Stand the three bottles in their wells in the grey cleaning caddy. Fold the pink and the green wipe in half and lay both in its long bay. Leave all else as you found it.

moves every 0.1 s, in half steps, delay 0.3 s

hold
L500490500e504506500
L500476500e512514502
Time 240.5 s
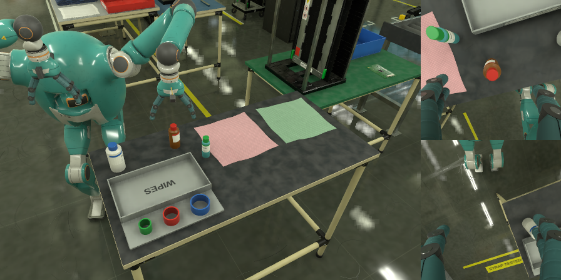C541 R375639459501600500599500514126t500425646i512574647m488574647e302596449 L468664472500600501401500485126t500575645i512426647m488426647e476596545

L500468500e511514501
L500466500e504506500
L500474500
hold
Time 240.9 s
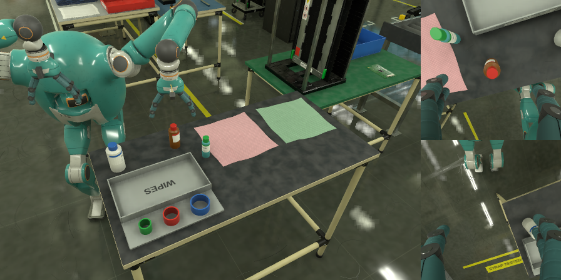C541 R375639459501600500599500515126t500425646i512574647m488574647e302596449 L468659472500600500401500485126t500575645i512426647m488426647e478598546

hold
hold
B500501501
B501504503
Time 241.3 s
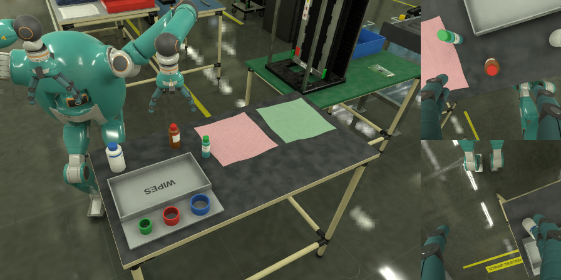C541 R375639459500600500599500514126t500425646i512574647m488574647e302596449 L468656472500600501401500485126t500575645i512426647m488426647e478598546

B501509505
B501513508
B502517511
B503521514
B503525516
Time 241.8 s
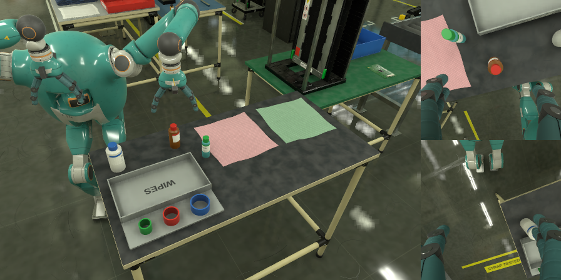C541 R379639459501600500599499516126t500425646i512574647m488574647e307596448 L473656473500600501401500483126t500575645i512426647m488426647e481598548

B503528518
B503531520
B503534522
L500500500 B504536523
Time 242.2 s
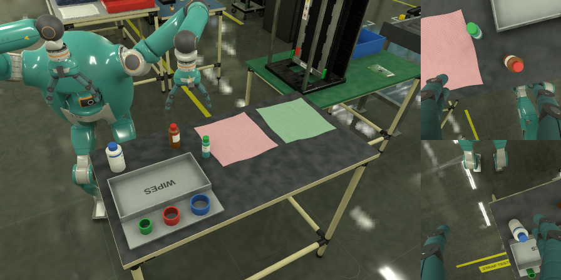C541 R394639461501600500598499521126t500425646i512574647m488574647e322596447 L486656480500600501402500479126t500575645i512426647m488426647e491598554

B504537524
B504537524
B504538524
B504538525
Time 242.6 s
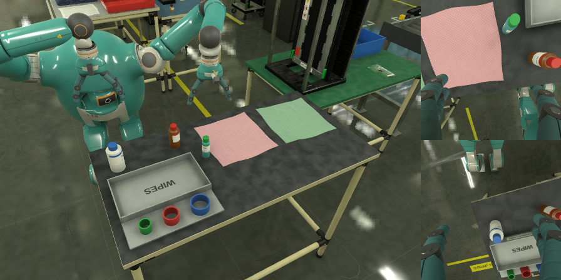C541 R415639465500600500596500527126t500425646i512574647m488574647e345596446 L506656490500600501404500472126t500575645i512426647m488426647e506598565

B504538525
B503537524
B503536523
B503534522
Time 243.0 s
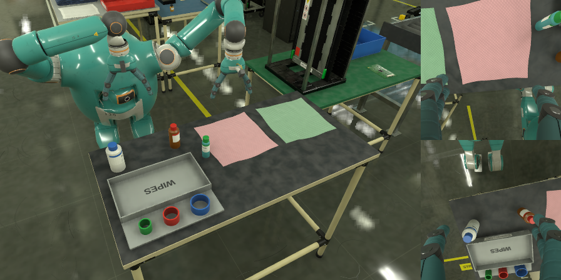C541 R438639471500600500594500534126t500425646i512574647m488574647e369596447 L527656503500600501406500465126t500575645i512426647m488426647e521598577

B504531520
B503528518
B503525516
B502521514
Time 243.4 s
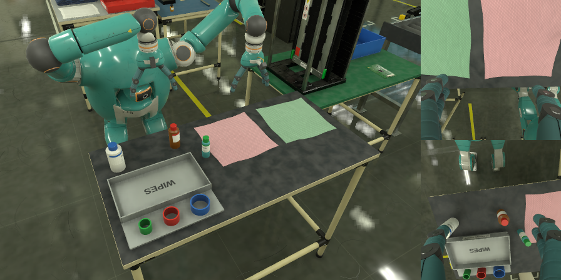C541 R458639478500600500591500540126t500425646i512574647m488574647e390596449 L544656516499600500409500459126t500575645i512426647m488426647e534598589

B502517511
B502513509
B501509506
B501505503
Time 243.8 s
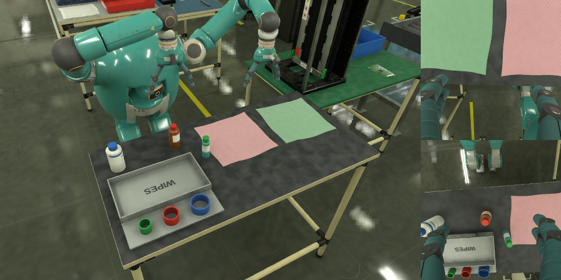C541 R470639483500600500590500544126t500425646i512574647m488574647e404596451 L555656524499600500411500455126t500575645i512426647m488426647e541598598

hold
hold
hold
hold
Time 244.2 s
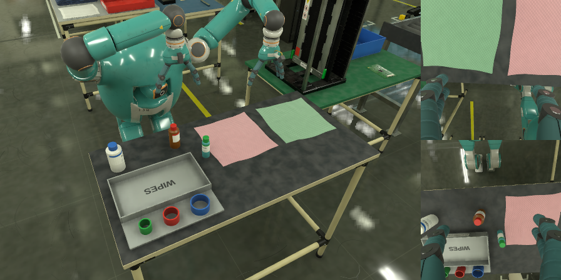C541 R473639485500600500589500545126t500425646i512574647m488574647e408596452 L558656527499600500411500454126t500575645i512426647m488426647e543598600

hold
R494504494498504499500t500508500i500492500m500492500 L492504489495506502500t500492500i500509500m500509500
R484506487496508500500t500512500i500488500m500488500 L483508477487514502500t500488500i500512500m500512500
R473510479496512500500t500511500i500489500m500489500 L470512462478522502500t500489500i500511500m500511500
